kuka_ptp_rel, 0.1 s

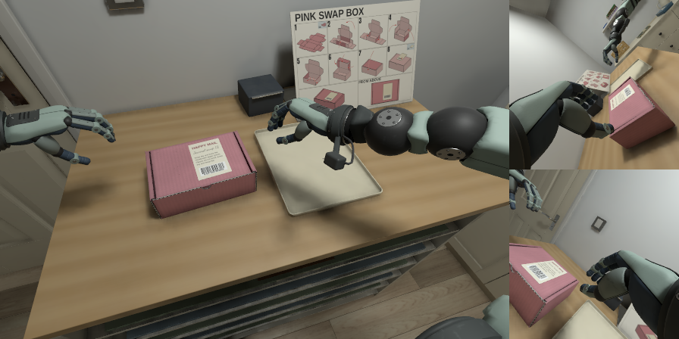R joints 157 68 32 131 16 8 -48, 486 -157 173, 35 49 -80, 80 29 53, 16, tips 13 25 105, 17 54 106, 3 54 105, -10 54 102. L joints 138 58 43 96 2 -49 -80, 511 174 187, 12 -49 -86, -23 83 -50, 51, tips 13 -8 105, 18 -71 105, 3 -71 105, -11 -71 102. Torso joints 627. Base. Head -14 49. Camera 130 -20 497, 64 -16 -75, -25 -97 0

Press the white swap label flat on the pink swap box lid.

R: PTP_REL {A1 0.01, A2 2.57, A3 1.94, A4 -0.22, A5 2.77, A6 -1.49, A7 -0.86}
R: GRIP(29.7)
R: SET_thumb({thumb_x 0.0, thumb_y -3.2, thumb_z 0.0})
R: SET_index({index_x 0.0, index_y 3.3, index_z 0.0})
R: SET_middle({middle_x 0.0, middle_y 3.1, middle_z 0.0})
R: SET_ring({ring_x 0.0, ring_y 3.4, ring_z 0.0})
L: PTP_REL {A1 1.33, A2 0.97, A3 -0.63, A4 0.62, A5 0.81, A6 -0.52, A7 -0.35}
L: GRIP(60.4)
SET_torso({t1 1.2})
